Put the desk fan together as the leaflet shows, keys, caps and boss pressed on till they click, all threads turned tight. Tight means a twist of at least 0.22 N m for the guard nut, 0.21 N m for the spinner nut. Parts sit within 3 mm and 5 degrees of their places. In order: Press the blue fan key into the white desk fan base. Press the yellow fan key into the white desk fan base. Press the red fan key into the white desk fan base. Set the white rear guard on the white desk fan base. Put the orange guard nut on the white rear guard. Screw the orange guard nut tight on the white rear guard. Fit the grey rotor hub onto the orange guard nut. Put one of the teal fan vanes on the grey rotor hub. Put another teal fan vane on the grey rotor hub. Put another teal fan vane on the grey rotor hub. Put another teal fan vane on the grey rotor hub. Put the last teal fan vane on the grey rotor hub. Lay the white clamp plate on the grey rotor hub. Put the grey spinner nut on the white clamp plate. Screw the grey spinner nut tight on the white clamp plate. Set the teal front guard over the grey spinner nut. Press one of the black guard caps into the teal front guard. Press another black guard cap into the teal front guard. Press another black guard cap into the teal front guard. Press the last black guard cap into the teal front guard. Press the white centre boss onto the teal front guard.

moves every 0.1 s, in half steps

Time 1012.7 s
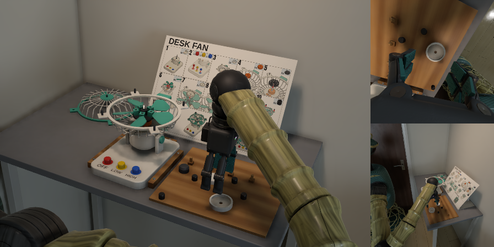C529 R527659473497600502461500408083e565637364

R514536488496518493500
R506514494
hold
hold
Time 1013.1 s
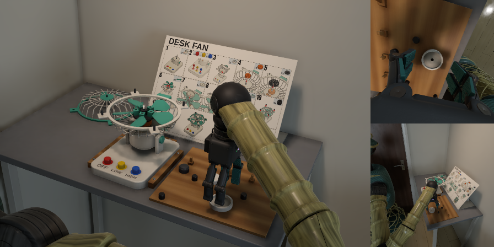C529 R529664472500600501453500412083e565641362

hold
R498512501500500500484
R498524501
R497528499
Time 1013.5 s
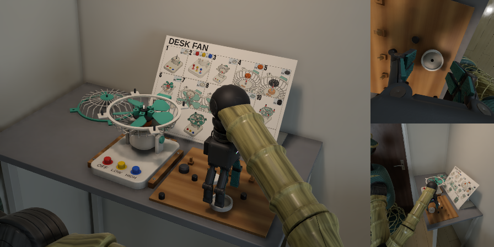C529 R529666472500600500454500411072e565642362

R497526499
R498520501
R500516500
R500510500
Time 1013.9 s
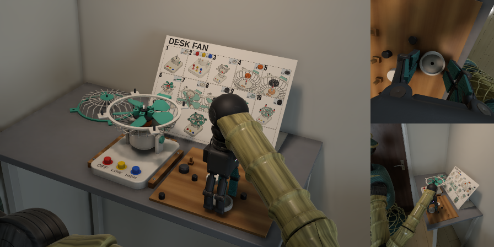C529 R529671472500600500454500411067e565644361

hold
hold
R498498501499500498478
hold
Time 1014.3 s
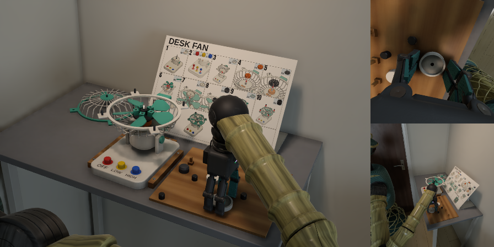C529 R529672472500600500454500411066e565644361

hold
hold
hold
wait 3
R499500498
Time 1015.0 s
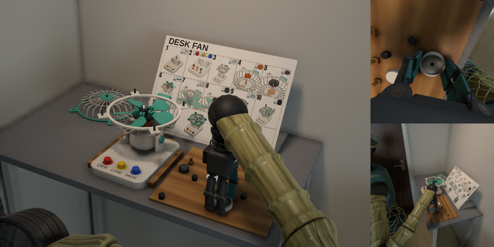C529 R529672472500600500454500411056e565643361

hold
R500500500
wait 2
R500480500
R498458501
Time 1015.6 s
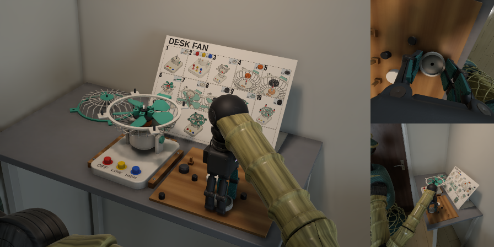C529 R529670472500600500454500411056e565643361

R490440510
R481432519
R467424536
R456422549e503402560
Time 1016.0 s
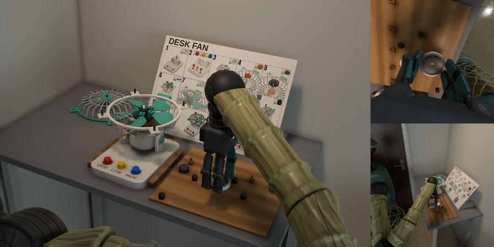C529 R525656476501600500454500411056e566630368

R450420554
R448422555
R451420556501500502500
R449426557
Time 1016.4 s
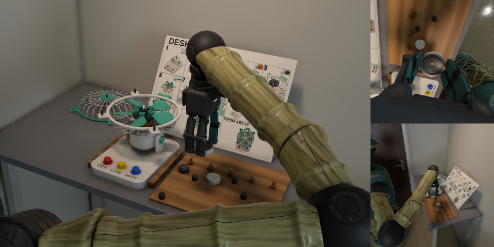C529 R516641486501600500454500411056e564607382

R443436562
R437450570
R431470575e471426581
R429488579
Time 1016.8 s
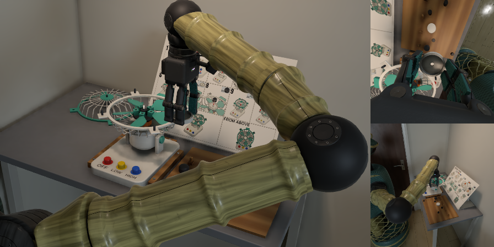C529 R500627502501600499454500411056e557588398

R427498580
R427500580
R428500577e459458585
R435502573e461468580
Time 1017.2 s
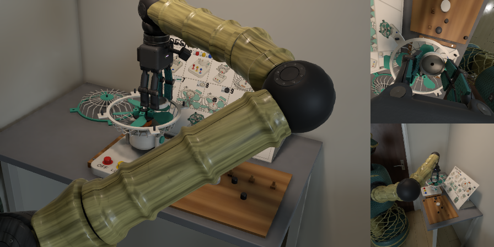C529 R486627517501600499454499411056e548575418

R452512555e472480558
R470518532
R487512514
hold
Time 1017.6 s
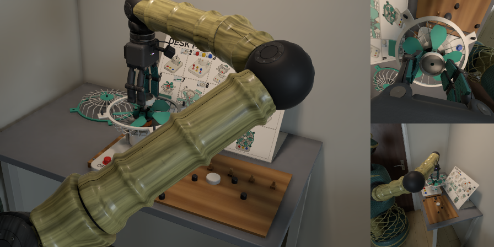C529 R477630527500600500454500411056e543572427

hold
hold
R500510500
R500522500
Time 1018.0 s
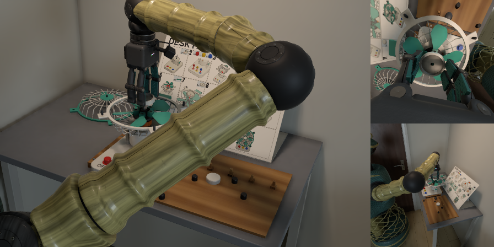C529 R477630527500600500454500411056e543572427

R500522500
R500516500
hold
hold
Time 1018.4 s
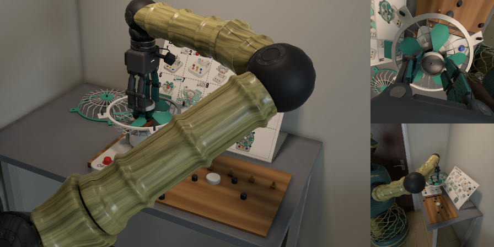C529 R477634527500600500454500411056e543573428

R499500498
hold
R498502501
R498510501
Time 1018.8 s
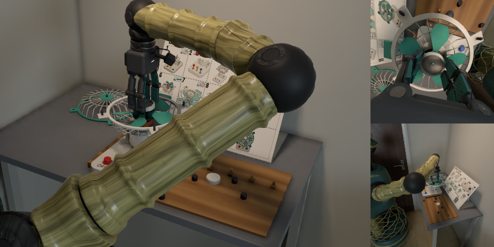C529 R477634527500600500454500411056e543573428

R499518498
R499514498
hold
hold
R498504501500500500510
